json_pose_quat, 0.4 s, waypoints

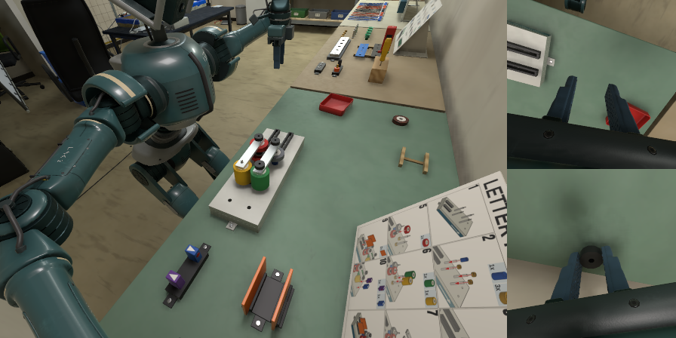R 494 -635 29, 10 -20 -98, 86 52 -2, 27. L 284 264 243, 1 0 -100, -9 100 0, 37. Base. Camera 587 -521 542, -34 63 -70, 90 44 -5
{"right": {"position": [0.494, -0.635, 0.029], "rotation": [0.091, 0.487, 0.866, -0.061], "gripper": 0.027}, "left": {"position": [0.284, 0.264, 0.243], "rotation": [0.003, -0.045, 0.999, 0.001], "gripper": 0.037}, "base": [0.000, 0.000, 0.000]}

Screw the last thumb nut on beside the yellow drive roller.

{"right": {"position": [0.457, -0.500, 0.086], "rotation": [0.098, 0.293, 0.950, -0.037], "gripper": 0.000}, "left": {"position": [0.284, 0.265, 0.244]}}
